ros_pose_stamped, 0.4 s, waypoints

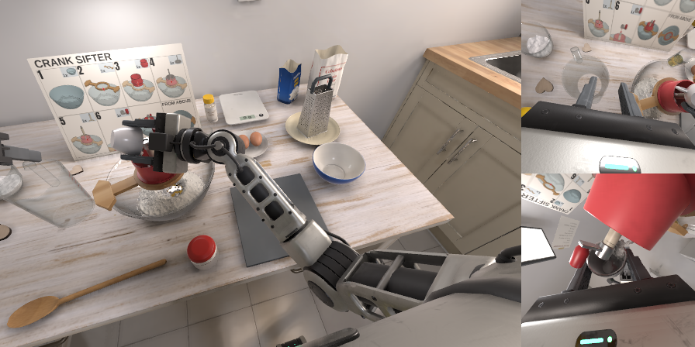R 512 146 224, 45 89 -8, -67 28 -69, 58. L 511 340 228, 62 -6 -78, -9 -100 0, 40. Base. Head -16 50. Camera 114 -21 519, 62 -17 -76, -27 -96 0
right_pose: {position: {x: 0.5116, y: 0.1458, z: 0.2239}, orientation: {x: -0.589, y: 0.437, z: 0.118, w: 0.670}}
right_gripper: {position: 0.0579}
left_pose: {position: {x: 0.5108, y: 0.3402, z: 0.2282}, orientation: {x: 0.943, y: -0.044, z: 0.330, w: 0.016}}
left_gripper: {position: 0.0398}
base: {forward: 0.0000, left: 0.0000, turn_left: 0.000}
head: {pan: -0.274, tilt: 0.870}

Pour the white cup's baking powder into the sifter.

right_pose: {position: {x: 0.5142, y: 0.1425, z: 0.2248}, orientation: {x: -0.536, y: 0.463, z: 0.122, w: 0.696}}
right_gripper: {position: 0.0481}
left_pose: {position: {x: 0.5105, y: 0.3402, z: 0.2280}, orientation: {x: 0.943, y: -0.044, z: 0.331, w: 0.016}}
base: {forward: -0.0001, left: -0.0001, turn_left: 0.000}
